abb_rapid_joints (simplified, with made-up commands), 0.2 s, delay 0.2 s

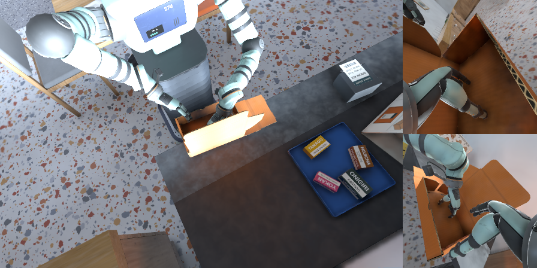R joints 137 43 -147 144 17 -59 163, 391 -99 926, 15 9 -98, 87 46 18, 81, tips 13 -11 103, 18 89 104, 4 90 105. L joints 42 22 -38 98 72 -83 1, 469 4 794, 9 2 -100, -28 96 -1, 45, tips 11 2 105, 12 -75 105, 5 -36 57. Torso joints 223. Base. Camera 829 -126 1682, -39 7 -92, 45 88 -12
T_ROB_R: MoveAbsJ [136.8,42.6,-146.8,144.0,17.4,-59.5,163.3], v10, fine, tool0;
T_ROB_R: g_MoveTo 80.6;
T_ROB_R: Set_thumb [12.8,-10.5,102.9];
T_ROB_R: Set_index [18.1,89.2,104.2];
T_ROB_R: Set_middle [3.6,89.7,105.0];
T_ROB_L: MoveAbsJ [41.8,22.4,-38.1,97.5,72.2,-82.5,0.8], v10, fine, tool0;
T_ROB_L: g_MoveTo 45.3;
T_ROB_L: Set_thumb [11.3,2.4,105.1];
T_ROB_L: Set_index [11.9,-74.5,105.2];
T_ROB_L: Set_middle [5.0,-36.4,57.0];
Set_torso [222.7];
Set_base [0.0,0.0,0.0];

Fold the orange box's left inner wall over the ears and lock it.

T_ROB_R: MoveAbsJ [136.9,42.7,-146.9,143.7,17.2,-58.8,163.1], v10, fine, tool0;
T_ROB_R: Set_thumb [12.7,-9.7,103.2];
T_ROB_R: Set_index [18.1,89.4,104.1];
T_ROB_R: Set_middle [3.7,89.9,104.9];
T_ROB_L: MoveAbsJ [41.2,22.1,-38.4,96.0,71.6,-81.4,-0.9], v30, fine, tool0;
T_ROB_L: g_MoveTo 30.6;
T_ROB_L: Set_thumb [13.2,-5.4,105.6];
T_ROB_L: Set_index [12.8,-72.0,105.5];
T_ROB_L: Set_middle [5.0,-36.8,54.3];
Set_base [0.1,0.0,0.0];
